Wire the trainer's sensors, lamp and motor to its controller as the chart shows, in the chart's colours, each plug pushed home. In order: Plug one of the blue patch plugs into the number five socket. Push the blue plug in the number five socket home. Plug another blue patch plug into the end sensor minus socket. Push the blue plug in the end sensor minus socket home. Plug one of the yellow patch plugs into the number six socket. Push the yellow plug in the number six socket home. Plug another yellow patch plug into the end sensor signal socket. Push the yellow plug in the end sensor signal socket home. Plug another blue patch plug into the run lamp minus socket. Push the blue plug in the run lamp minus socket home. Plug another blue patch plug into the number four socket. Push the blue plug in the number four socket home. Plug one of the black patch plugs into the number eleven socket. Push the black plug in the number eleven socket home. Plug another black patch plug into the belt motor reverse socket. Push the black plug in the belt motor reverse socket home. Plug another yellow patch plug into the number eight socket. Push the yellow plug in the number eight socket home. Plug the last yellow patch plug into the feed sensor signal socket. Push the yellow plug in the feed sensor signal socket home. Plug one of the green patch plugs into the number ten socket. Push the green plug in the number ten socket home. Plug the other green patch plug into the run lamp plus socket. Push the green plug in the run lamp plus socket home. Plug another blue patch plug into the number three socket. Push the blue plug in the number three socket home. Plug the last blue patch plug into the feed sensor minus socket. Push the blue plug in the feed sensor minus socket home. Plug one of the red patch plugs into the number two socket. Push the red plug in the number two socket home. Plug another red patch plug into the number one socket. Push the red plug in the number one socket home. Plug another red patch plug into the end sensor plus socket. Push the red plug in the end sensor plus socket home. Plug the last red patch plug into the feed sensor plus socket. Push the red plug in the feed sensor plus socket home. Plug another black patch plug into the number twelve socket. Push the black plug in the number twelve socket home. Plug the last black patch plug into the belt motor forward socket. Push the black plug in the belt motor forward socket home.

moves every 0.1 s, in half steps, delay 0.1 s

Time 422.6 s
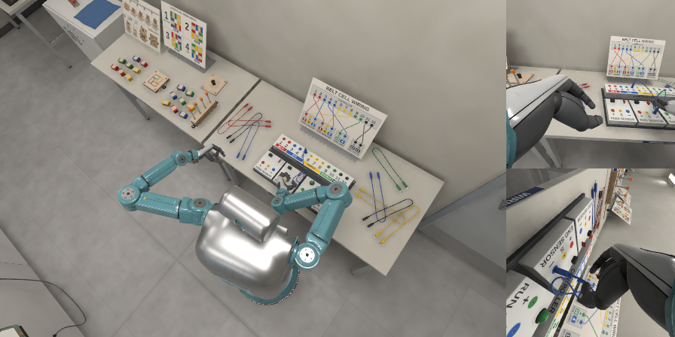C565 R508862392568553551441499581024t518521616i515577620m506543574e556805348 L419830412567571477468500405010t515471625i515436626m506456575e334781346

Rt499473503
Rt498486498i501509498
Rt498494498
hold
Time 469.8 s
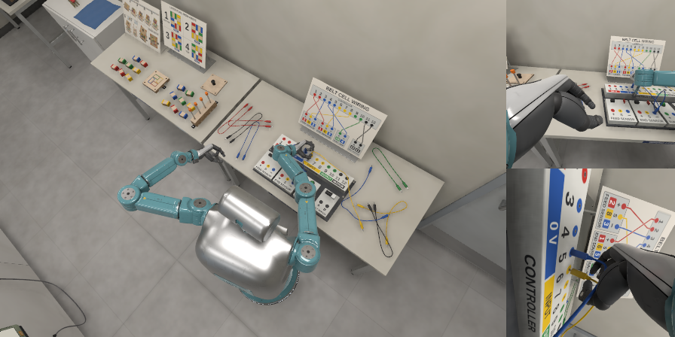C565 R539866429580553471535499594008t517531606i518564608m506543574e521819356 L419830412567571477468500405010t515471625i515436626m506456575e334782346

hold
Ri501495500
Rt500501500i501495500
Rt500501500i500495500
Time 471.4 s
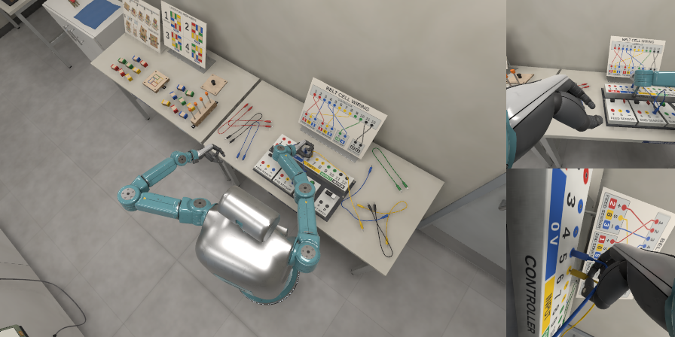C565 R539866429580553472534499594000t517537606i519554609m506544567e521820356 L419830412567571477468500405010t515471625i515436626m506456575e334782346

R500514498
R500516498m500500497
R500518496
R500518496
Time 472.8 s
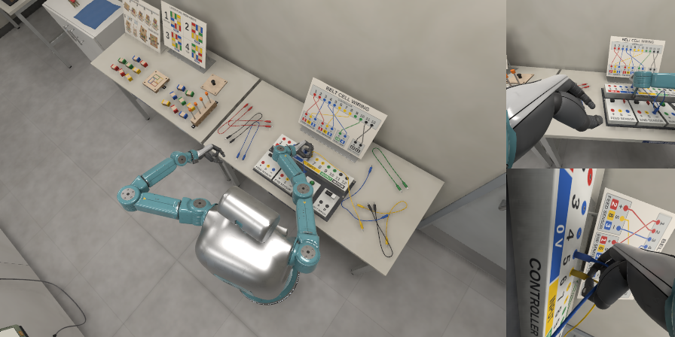C565 R539868429580553472534499594000t517537606i519554608m506544563e519820356 L419830411567571477468500405010t515471625i515436626m506456575e334782346

R498516498
R498516496
R501514494
hold
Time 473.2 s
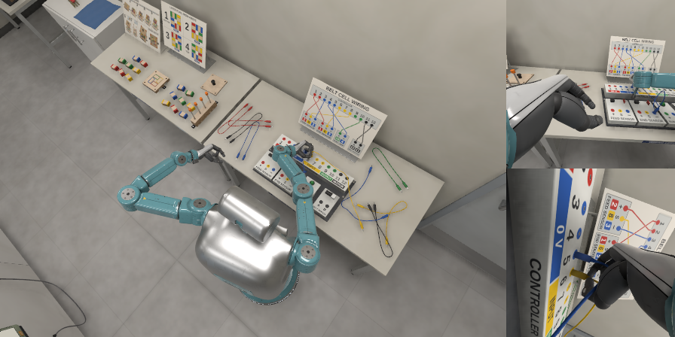C565 R539868429580553472534499594000t517537606i519554608m506544563e519820356 L419830411567571477468500405010t515471625i515436626m506456575e334782346

R502516498
hold
hold
hold
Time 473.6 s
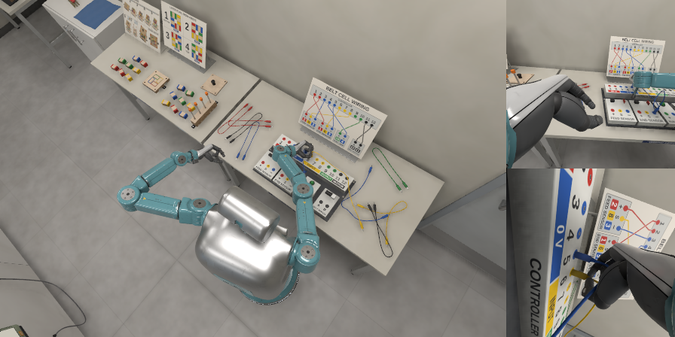C565 R539868429580553472534499594000t517537606i519554608m506544563e519820356 L419830411567571477468500405010t515471625i515436626m506456575e334782346

R500508498
R500500500498500500500t502507496i501494495m500500502
R498496502t501498500i499504498m500499507
R496490502t501492501i499511499m500500508
R494480503t500491502i498512500m500500505
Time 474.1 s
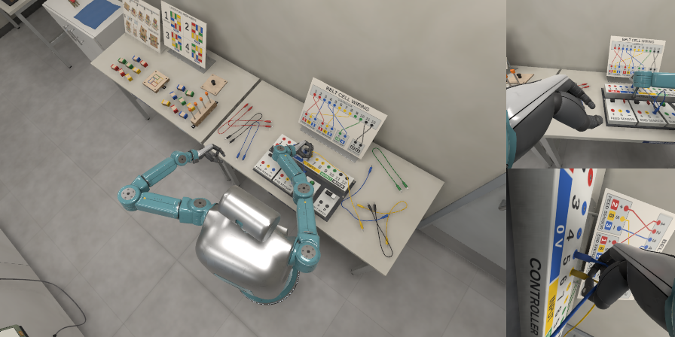C565 R539868429580553471534500594000t517537606i519554607m506544565e519820356 L420830412567571477468500405010t515471625i515436626m506456575e334782346

R489470505i499508501m500500502
R485460504t500498499m500500502
R483458504m500500504
R489472505t500500499
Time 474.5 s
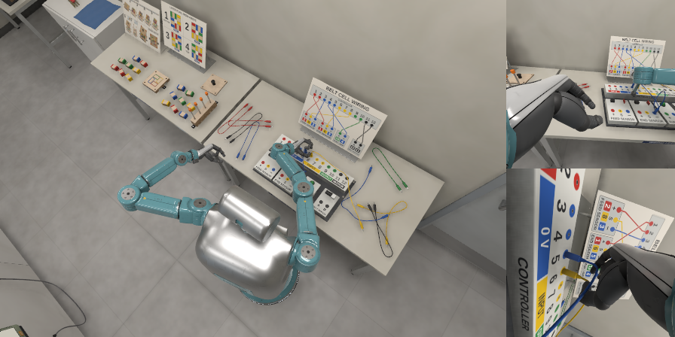C565 R536860430580553472534500594011t517529607i518566608m507544571e519816357 L419830412567571477468500405010t515471625i515436626m506456575e334782346

R496490502
Ri500499500
hold
hold
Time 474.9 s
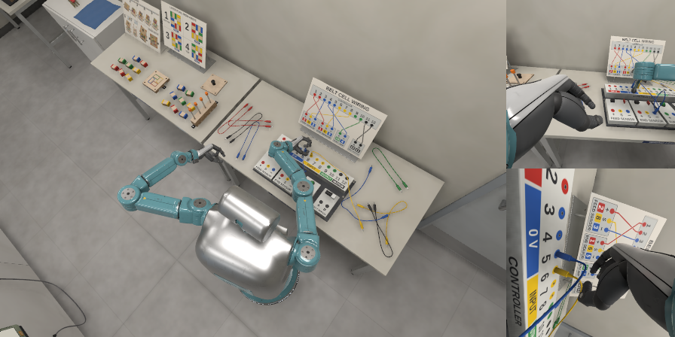C565 R535858430580552471534500594011t517529606i518566608m507544574e518816357 L419830412567571477468500405010t515471625i515436626m506456575e334782346

R482484496
R465468490502500502500t500503499i500498499m500500499e505480505
R470460482505500509500t500501500i500499500m499500500
R491458475506502517500
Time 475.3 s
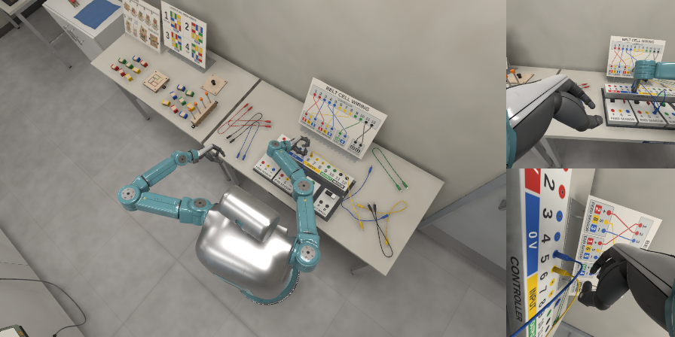C565 R531855430580553472533499594010t517529606i518565607m507544574e519814357 L419830412567571477468500405010t515471625i515436626m506456575e334782346

R512454463509504527500m500500501
R524448450512506538500e613466479
R531448439514510548500e625466465
R536450432516512552500e622468454
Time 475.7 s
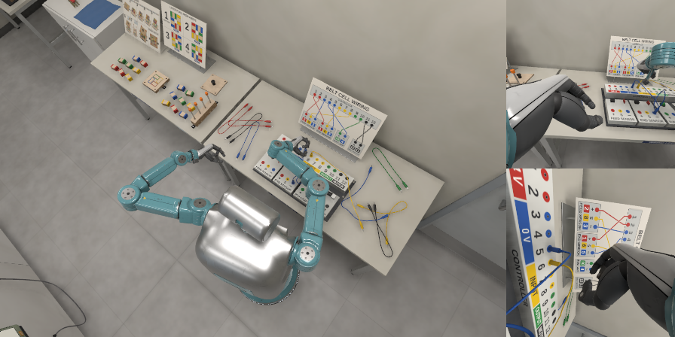C565 R532844421565572476535500593009t517530606i518564608m506544574e544807354 L419830412567571477468500405010t515471625i515436626m506456575e334781346

R539456430518512554500e618476442
R539460430518512554500e613470429
R539466428518514554500e607478416
R539472426520514555500e596500405
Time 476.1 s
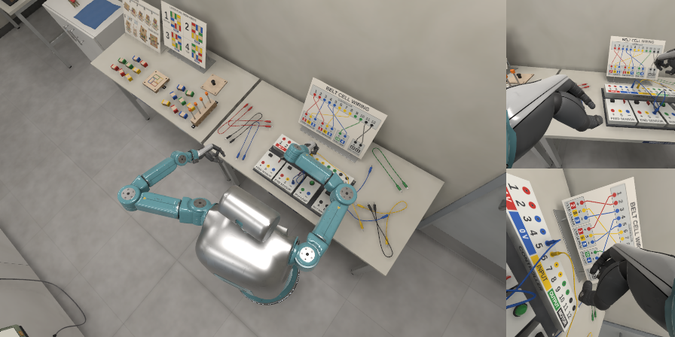C565 R539836407531593483542503591009t517530606i518564608m506544574e568801340 L419830412567571477468500405010t515471625i515436626m506456575e334782346

R541476424520512555500e589520392
R544480421522512553500e581528377
R546486415524512553500e574528354
R547488407526510551500
